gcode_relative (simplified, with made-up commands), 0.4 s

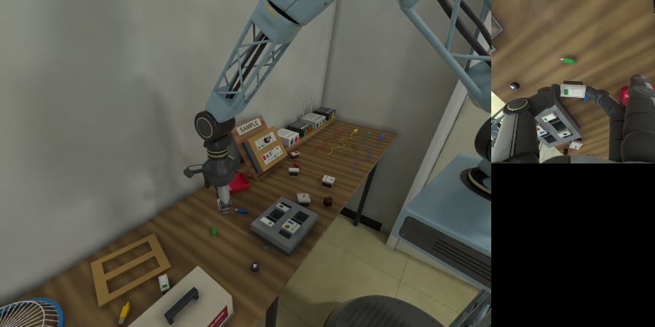R 605 391 917, 1 0 -100, 93 -36 0, 41, tips 0 -33 175, 30 108 171, 0 31 178, -30 95 176. Camera 87 687 1431, 67 -52 -53, -62 -79 -2

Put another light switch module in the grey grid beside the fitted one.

G91 G1 X-65.2 Y-72.8 Z-0.8 A0.1 B0.1 C22.4 S25.7
